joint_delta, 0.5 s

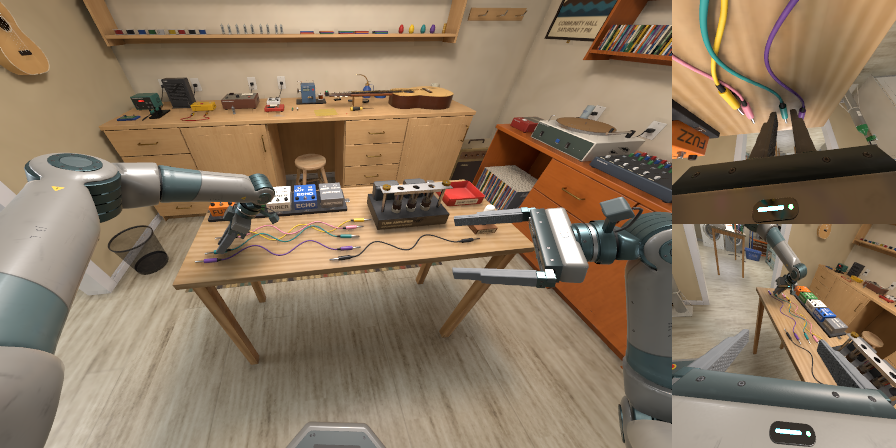R joints 16 43 20 133 -77 87 -28, 461 -249 239, 35 84 -42, 94 -32 13, 128. L joints 94 32 -118 84 -101 100 156, 636 390 29, -15 62 -77, -97 -24 0, 24. Torso joints 667. Camera 139 2 579, 75 2 -67, 2 -100 0

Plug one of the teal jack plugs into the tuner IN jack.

L497503489498498485500500
